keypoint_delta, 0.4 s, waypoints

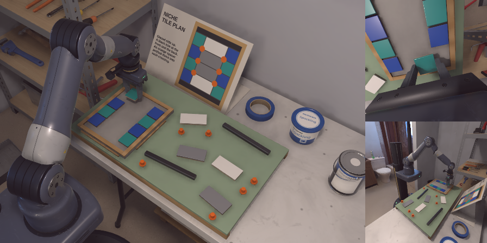R -185 1074 1064, 0 100 0, -84 0 55, 47. Base. Camera 1917, 0 76 65, 100 0 0

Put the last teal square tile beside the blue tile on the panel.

R460519526490500501510500499 B500500500
